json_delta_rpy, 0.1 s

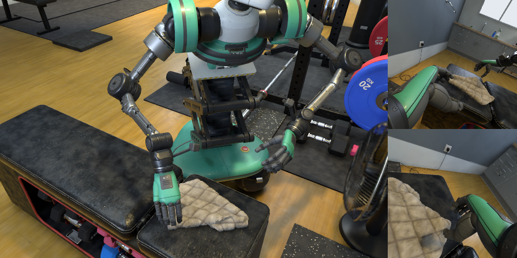R 601 -321 532, -1 7 -100, 100 -4 -1, 52, tips 15 14 124, 21 80 126, 4 81 126, -13 81 121, -28 83 109. L 487 5 594, -7 -86 -51, -98 14 -11, 71, tips 15 -7 125, 21 -91 126, 4 -94 125, -12 -94 122, -28 -97 106. Camera 1169 -402 1268, -78 19 -59, 23 97 1

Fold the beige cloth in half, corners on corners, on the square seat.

{"right": {"position": {"x": 0.0, "y": -0.1, "z": -0.6}}, "left": {"position": {"x": 9.1, "y": -6.1, "z": 1.7}, "rotation": {"roll": 3.6, "pitch": 0.3, "yaw": 1.0}, "grip": 0.75, "thumb": {"thumb_x": 0.0, "thumb_y": -7.2, "thumb_z": 0.5}, "index": {"index_x": 0.0, "index_y": 2.2, "index_z": 0.8}, "middle": {"middle_x": 0.0, "middle_y": 1.5, "middle_z": 0.0}, "ring": {"ring_x": 0.0, "ring_y": 0.9, "ring_z": 0.0}, "little": {"little_x": 0.2, "little_y": 2.3, "little_z": 0.6}}}
